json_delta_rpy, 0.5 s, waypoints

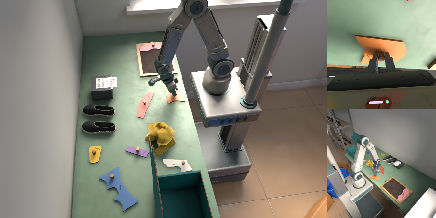R 290 -15 825, -31 -6 -95, 19 -98 0, 17. Base. Camera 535 1014 1936, -12 -63 -77, -99 16 1

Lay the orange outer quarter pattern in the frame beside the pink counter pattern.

{"arm": {"position": {"x": -0.2, "y": -13.5, "z": 31.5}, "rotation": {"roll": 0.0, "pitch": 0.0, "yaw": -6.8}, "grip": 0.00}, "base": {"forward": -0.1, "left": 0.0, "turn_left": 0.0}}
